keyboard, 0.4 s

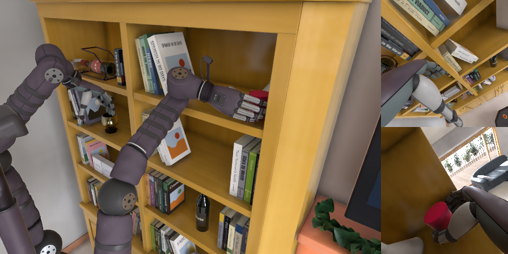R 208 263 715, 89 34 31, 35 -7 -93, 58, tips 15 3 140, 21 77 140, 4 75 141, -12 74 136, -27 76 121. L -341 370 846, 0 100 0, -62 0 -79, 114, tips 15 24 137, 21 -109 141, 4 -109 140, -13 -110 136, -28 -111 118. Camera 1934, 0 43 90, 100 -1 0

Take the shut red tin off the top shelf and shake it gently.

R> a20 r15 s7 x19 thumb 2 36 -8 index -1 -20 -5 middle 0 -9 -3 ring 0 -5 -1 little 0 -3 0
